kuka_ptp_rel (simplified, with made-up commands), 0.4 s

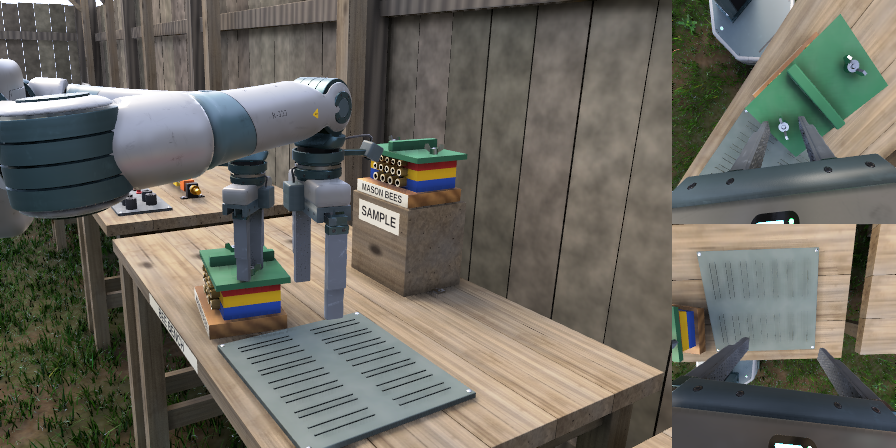R joints 99 71 -93 106 94 -94 35, 538 -469 178, 0 0 -100, 0 -100 0, 128. L joints 88 -6 -89 88 -93 91 60, 504 -180 113, 0 0 -100, 56 83 0, 54. Torso joints 703. Base. Camera 289 -1192 495, 34 90 -28, 94 -35 2

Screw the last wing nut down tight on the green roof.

L: PTP_REL {A1 0.01, A2 -0.02, A3 -0.03, A4 0.03, A5 0.10, A6 0.05, A7 -0.34}
L: GRIP(13.8)
